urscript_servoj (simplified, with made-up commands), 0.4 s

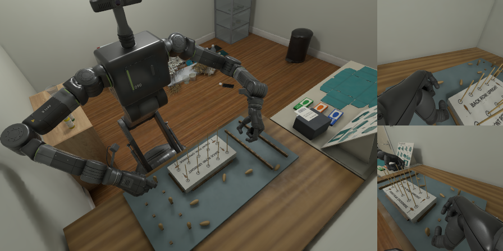R joints 69 74 -83 109 -71 34 -171, 428 -226 101, -19 54 -82, 94 34 0, 19, tips 16 23 106, 17 70 107, 6 44 74, -10 40 66, -21 39 59. L joints 40 49 -34 94 85 -54 22, 527 198 114, -11 -63 -77, -98 19 -2, 18, tips 17 -24 106, 17 -70 108, 6 -44 74, -10 -40 66, -22 -39 60. Torso joints 304. Base. Camera 929 -308 878, -59 35 -72, 60 80 -10
right: servoj([1.2003, 1.2943, -1.4561, 1.8998, -1.2459, 0.5869, -2.9791])
right: rq_move(205)
right: set_thumb([0.016, 0.023, 0.106])
right: set_index([0.017, 0.070, 0.107])
right: set_middle([0.006, 0.044, 0.074])
right: set_ring([-0.010, 0.040, 0.066])
right: set_little([-0.021, 0.039, 0.059])
left: servoj([0.7003, 0.8615, -0.6000, 1.6337, 1.4812, -0.9493, 0.3760])
left: rq_move(207)
left: set_thumb([0.017, -0.024, 0.106])
left: set_index([0.017, -0.070, 0.108])
left: set_middle([0.006, -0.044, 0.074])
left: set_ring([-0.010, -0.040, 0.066])
left: set_little([-0.022, -0.039, 0.060])
set_torso([0.304])
set_base([0.000, 0.000, 0.0000])

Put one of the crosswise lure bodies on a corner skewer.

right: servoj([1.2009, 1.2937, -1.4553, 1.8985, -1.2446, 0.5885, -2.9804])
right: rq_move(203)
right: set_index([0.016, 0.070, 0.107])
right: set_ring([-0.010, 0.040, 0.065])
left: servoj([0.9145, 0.7446, -0.7439, 1.4501, 1.2052, -1.0525, 0.3250])
left: rq_move(206)
left: set_middle([0.006, -0.044, 0.073])
left: set_little([-0.021, -0.039, 0.060])
set_base([0.000, 0.000, -0.0001])
